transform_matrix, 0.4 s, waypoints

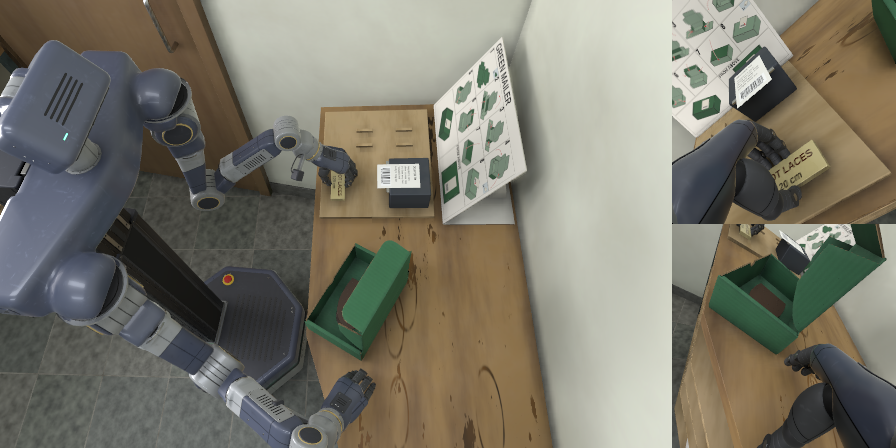R 501 -293 908, 3 5 -100, 43 90 5, 96, tips 15 -13 123, 21 106 124, 4 107 125, -13 107 121, -28 103 103. L 415 285 892, -1 -1 -100, -100 -9 1, 35, tips 16 -23 124, 21 -73 125, 4 -73 125, -13 -73 122, -28 -70 109. Base. Camera 584 -415 2022, -12 44 -89, 99 12 -8
right matrix: -0.900 0.435 0.025 0.501 0.435 0.899 0.048 -0.293 -0.002 0.054 -0.999 0.908; gripper: 0.096; thumb: 0.015 -0.013 0.123; index: 0.021 0.106 0.124; middle: 0.004 0.107 0.125; ring: -0.013 0.107 0.121; little: -0.028 0.103 0.103
left matrix: 0.087 -0.996 -0.008 0.415 -0.996 -0.087 -0.005 0.285 0.004 0.008 -1.000 0.892; gripper: 0.035; thumb: 0.016 -0.023 0.124; index: 0.021 -0.073 0.125; middle: 0.004 -0.073 0.125; ring: -0.013 -0.073 0.122; little: -0.028 -0.070 0.109
base: 0.000 0.000 0.000

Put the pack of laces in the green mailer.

right ring: -0.013 0.107 0.122; little: -0.028 0.105 0.103
left matrix: 0.087 -0.996 -0.009 0.416 -0.996 -0.087 -0.005 0.286 0.005 0.009 -1.000 0.956; gripper: 0.020; thumb: 0.016 -0.038 0.121; index: 0.021 -0.064 0.123; middle: 0.004 -0.070 0.124; ring: -0.012 -0.071 0.121
